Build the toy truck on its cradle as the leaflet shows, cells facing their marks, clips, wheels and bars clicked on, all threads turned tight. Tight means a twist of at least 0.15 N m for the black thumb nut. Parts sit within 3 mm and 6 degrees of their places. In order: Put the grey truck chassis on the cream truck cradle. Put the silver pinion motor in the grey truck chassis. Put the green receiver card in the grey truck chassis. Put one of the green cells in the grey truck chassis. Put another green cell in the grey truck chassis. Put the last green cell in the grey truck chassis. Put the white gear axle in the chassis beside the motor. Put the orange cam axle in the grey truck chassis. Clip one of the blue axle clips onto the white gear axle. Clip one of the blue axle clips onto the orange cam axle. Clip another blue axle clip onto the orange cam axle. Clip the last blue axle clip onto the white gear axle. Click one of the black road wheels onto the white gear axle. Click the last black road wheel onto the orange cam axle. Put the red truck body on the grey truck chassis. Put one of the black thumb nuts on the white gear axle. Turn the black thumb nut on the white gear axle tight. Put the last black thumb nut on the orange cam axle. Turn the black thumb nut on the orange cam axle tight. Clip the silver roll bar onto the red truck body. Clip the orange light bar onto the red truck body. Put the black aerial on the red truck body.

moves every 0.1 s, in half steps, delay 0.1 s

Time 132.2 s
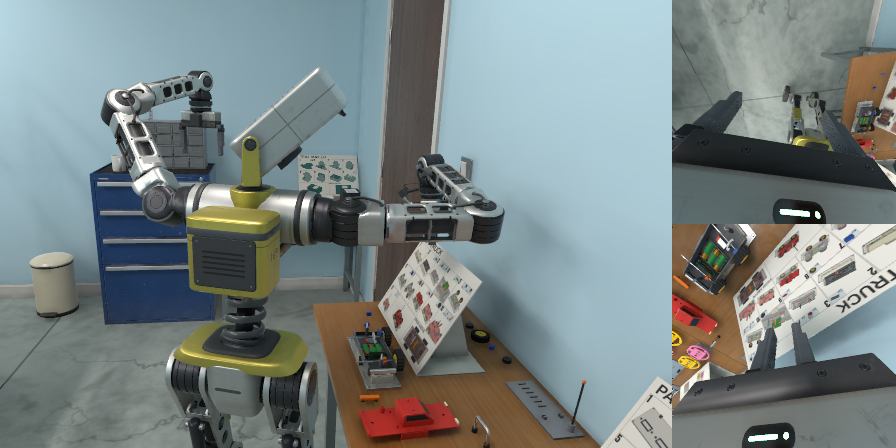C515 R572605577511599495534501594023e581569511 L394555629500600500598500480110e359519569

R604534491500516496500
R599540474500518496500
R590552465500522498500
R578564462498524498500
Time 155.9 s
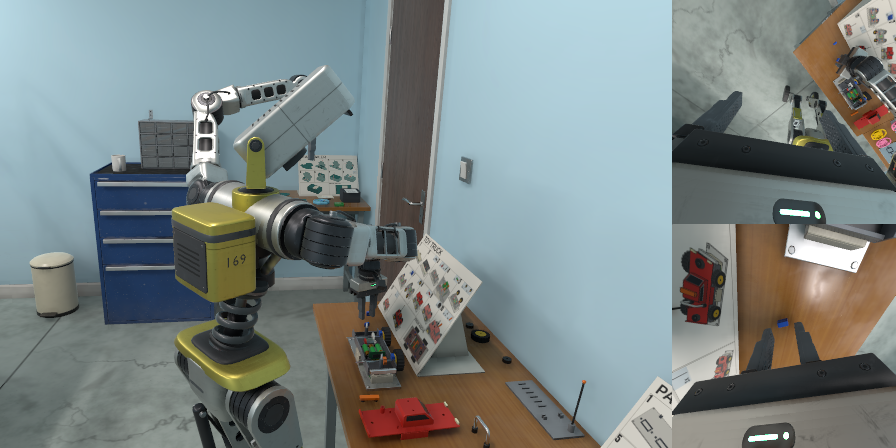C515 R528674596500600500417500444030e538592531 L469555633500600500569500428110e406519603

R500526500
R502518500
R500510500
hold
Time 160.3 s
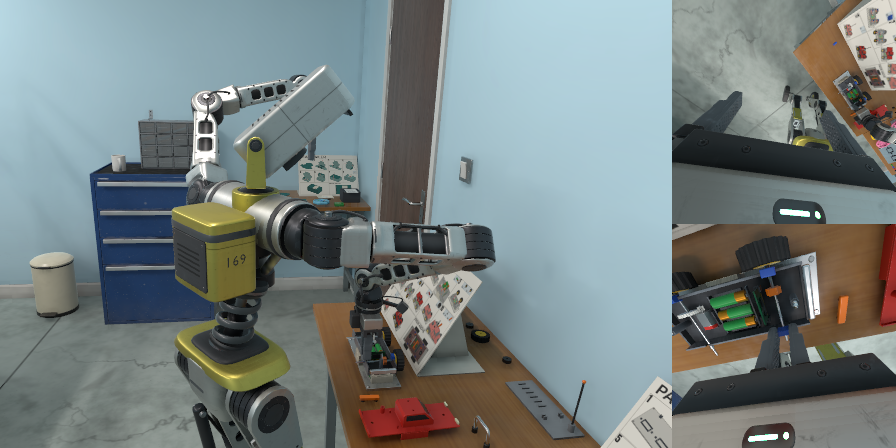C515 R522667527500600500516500401015e569577484 L469555633500600500569500428110e406519604

hold
R496506499
R494506499
R494506499
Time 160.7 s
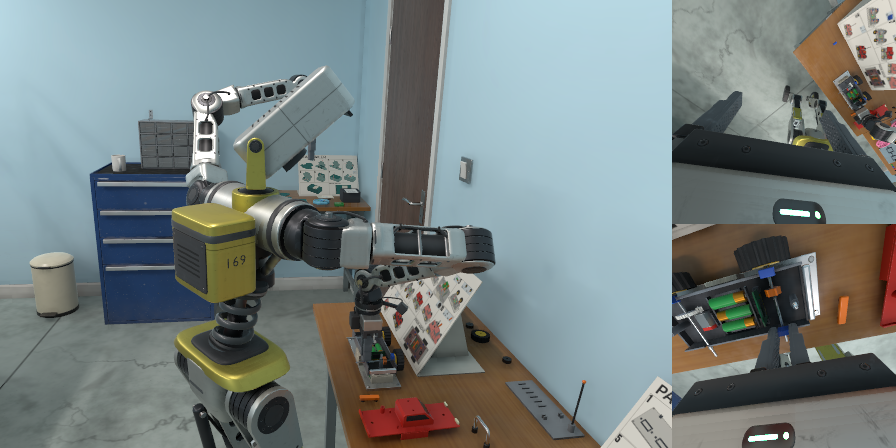C515 R522667527501600500516500401015e569578484 L469555633500600500569500428110e406519603

hold
R498508502
R499508504
R499508506
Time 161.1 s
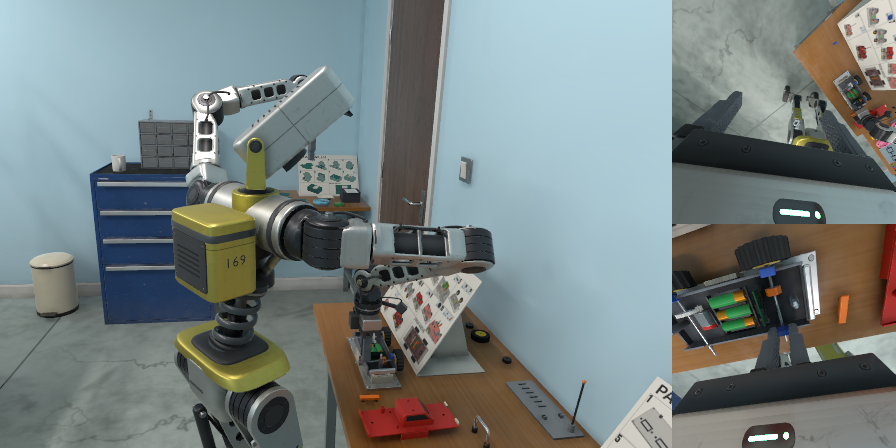C515 R522667527501600500516500401015e569578484 L469555633500600500569500428110e406519603

R501510506
R502510502
R500500500500500500500
R502500500
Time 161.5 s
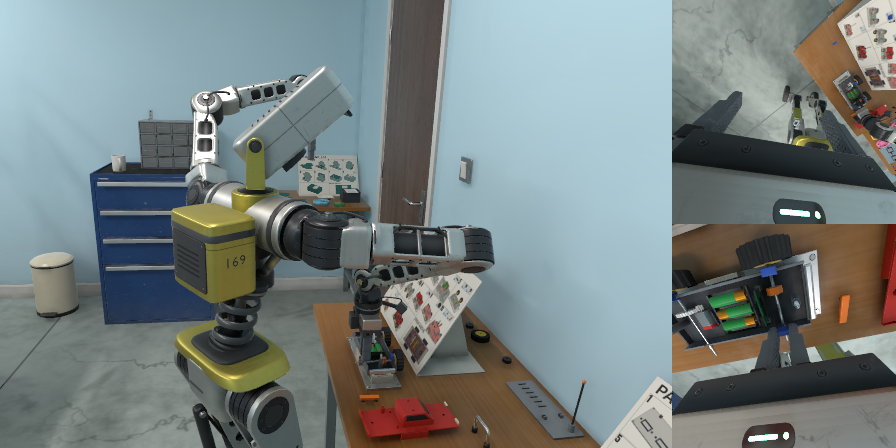C515 R522667527500600500516500401015e569578485 L469555633500600500569500428110e406519603

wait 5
R500502500
R500504500
R500506500
hold
hold
hold
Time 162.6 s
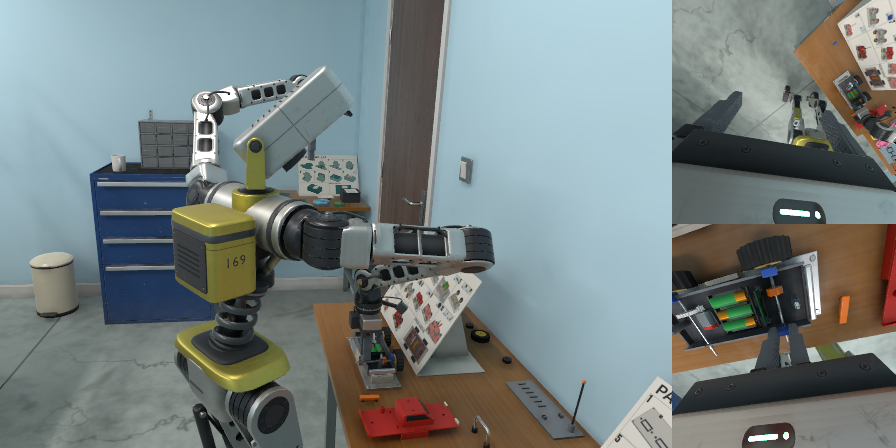C515 R522667527500600500516500401015e569578485 L469555633500600500569500428110e406519603

hold
R502506498
R500506498
R498506498
R498506500
hold
R498506502
R500506502
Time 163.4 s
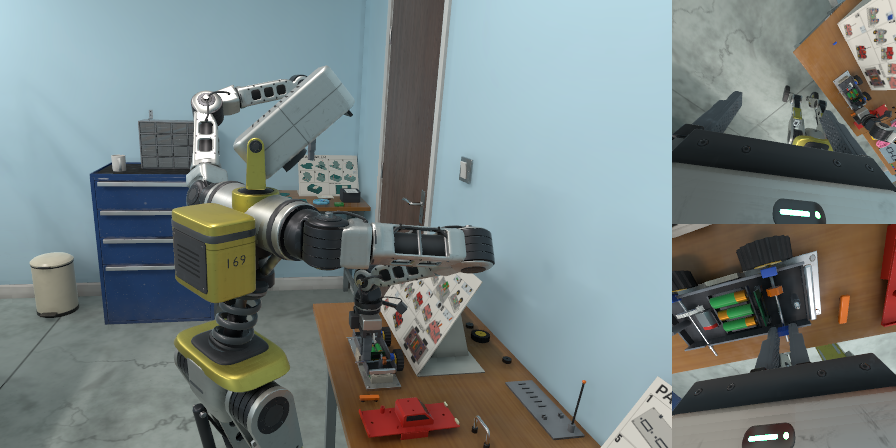C515 R522667527501600500516500401015e569578485 L469555633500600500569500428110e406519603

hold
R502506502
R504506503
R504504501
R504506499
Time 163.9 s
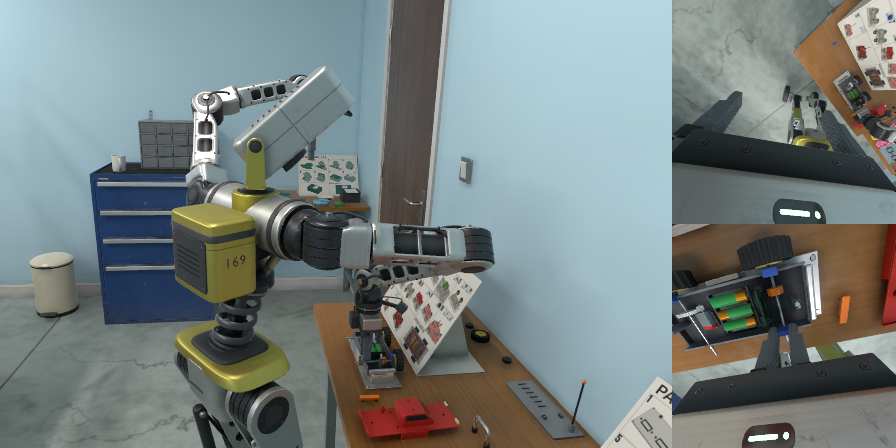C515 R522667527500600500516500401015e569578485 L469555633500600500569500428110e406519603

R505506497
R503506494
R501506494
R499506494
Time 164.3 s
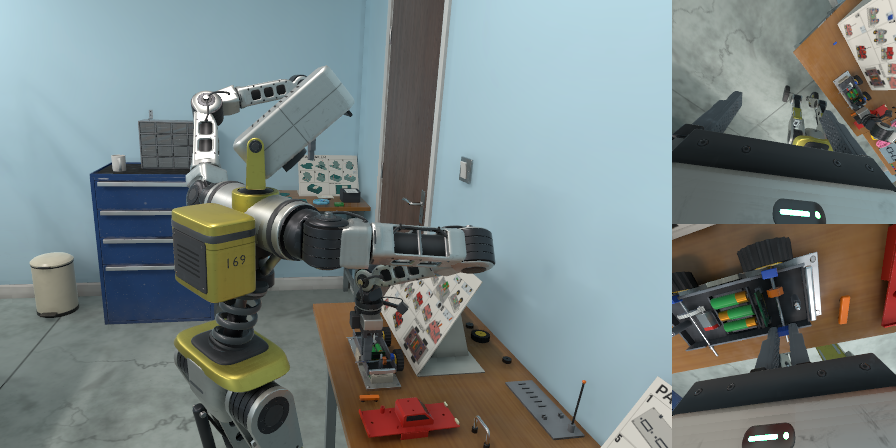C515 R522667527500600500516500401015e569578484 L469555633500600500569500428110e406519603

R497506491
R495506493
R495506495
R494506499
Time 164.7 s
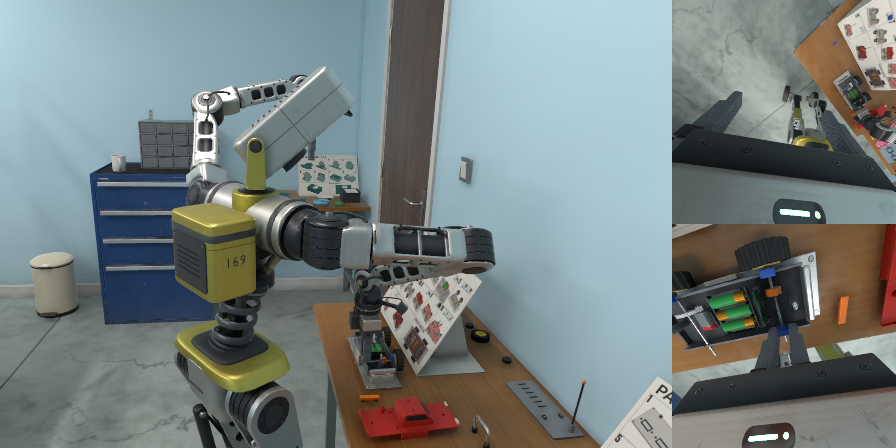C515 R522667527501600500516500401015e569578484 L469555633500600500569500428110e406519603

R494506501
R493506503
R497504504
R502504502
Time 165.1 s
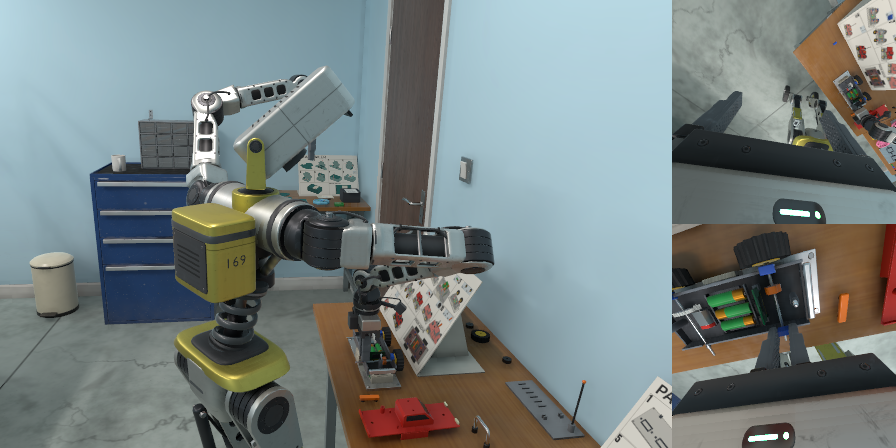C515 R521667527501600500516499401015e569579485 L469555633500600500569500428110e406519603

R502504498
hold
R500504500
R500508500
R500510500
hold
